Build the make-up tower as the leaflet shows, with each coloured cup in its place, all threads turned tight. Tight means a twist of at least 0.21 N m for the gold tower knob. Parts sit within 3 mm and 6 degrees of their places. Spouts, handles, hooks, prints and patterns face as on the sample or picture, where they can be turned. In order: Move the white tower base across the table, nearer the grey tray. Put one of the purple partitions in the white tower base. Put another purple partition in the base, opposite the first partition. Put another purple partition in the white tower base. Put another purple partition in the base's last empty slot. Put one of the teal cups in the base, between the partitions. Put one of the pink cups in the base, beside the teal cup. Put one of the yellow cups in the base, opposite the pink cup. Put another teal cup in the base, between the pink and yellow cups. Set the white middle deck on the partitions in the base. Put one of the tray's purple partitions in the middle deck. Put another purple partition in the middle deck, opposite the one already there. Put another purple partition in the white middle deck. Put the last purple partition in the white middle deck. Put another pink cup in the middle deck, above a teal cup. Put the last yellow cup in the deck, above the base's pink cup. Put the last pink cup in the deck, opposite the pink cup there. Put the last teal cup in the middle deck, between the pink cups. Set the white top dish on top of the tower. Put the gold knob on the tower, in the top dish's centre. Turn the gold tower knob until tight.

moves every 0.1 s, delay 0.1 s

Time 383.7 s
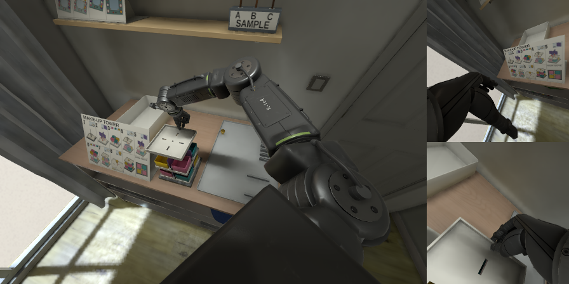C549 R462627380492597477533524591000t512534604i520544605m505545605r491536547l482535543e524551341 L381575279500600500561500421080t513510603i518411604m503410605r489410602l476412586e396515186 E462549

R503499499
hold
R503498499
hold
hold
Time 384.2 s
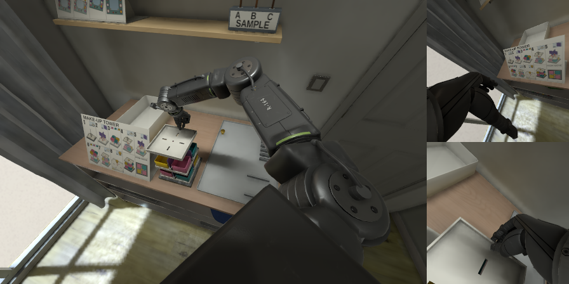C549 R462627380492597477533524591000t512534604i520544605m505545605r491536547l482535543e525550341 L381575279500600500561500421080t513510603i518411604m503410605r489410602l476412586e396515186 E462549

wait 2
R501501499500500501500
R501503499500499501500
R501505499
R501505499501498501500
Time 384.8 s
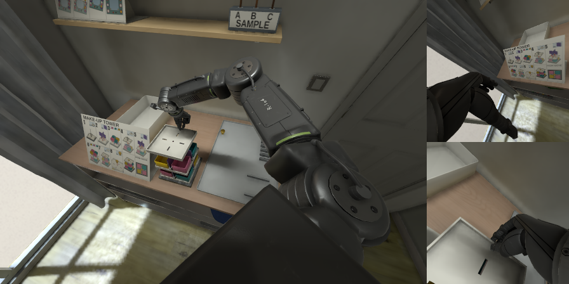C549 R462628379491597478532524592000t512534604i520544605m505545605r491536547l482535543e525551341 L381575279500600500561500421080t513510603i518411604m503410605r489410602l476412586e396515186 E462549

R501505499
R501505499
R502505499t508541470m498478484
R502506499
